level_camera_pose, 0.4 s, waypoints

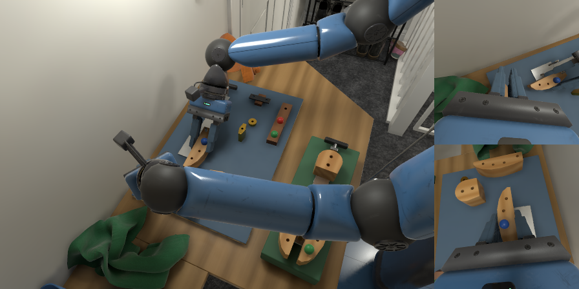R -78 626 443, -26 75 -61, -92 -1 39, 36. L -190 562 339, -39 71 59, 83 0 55, 13. Base. Camera 672, -5 82 57, 100 6 0
R480657361474575439408499539036 L452641335461571559583500555013 B500500500

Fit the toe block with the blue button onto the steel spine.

R481657361473575440409500540050
